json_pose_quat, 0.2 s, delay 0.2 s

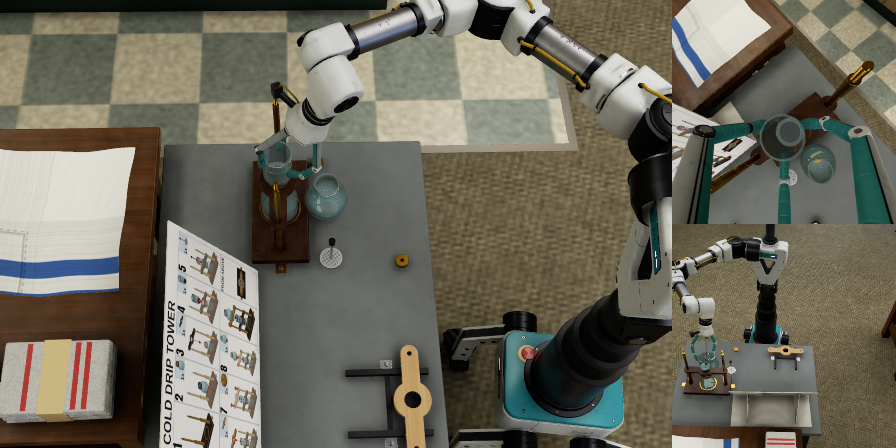R 722 -209 231, 38 0 -92, -80 -49 -33, 53, tips 0 -32 199, 29 18 199, -28 17 199. Camera 561 590 1614, 2 -44 -90, -99 -10 3
{"arm": {"position": [0.722, -0.209, 0.231], "rotation": [0.097, -0.848, 0.494, -0.168], "gripper": 0.053, "thumb": [0.000, -0.032, 0.199], "index": [0.029, 0.018, 0.199], "middle": [-0.028, 0.017, 0.199]}}

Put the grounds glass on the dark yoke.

{"arm": {"position": [0.723, -0.209, 0.221], "rotation": [0.090, -0.850, 0.495, -0.156], "gripper": 0.038, "thumb": [0.000, -0.014, 0.194], "index": [0.004, 0.002, 0.191], "middle": [-0.004, 0.004, 0.192]}}
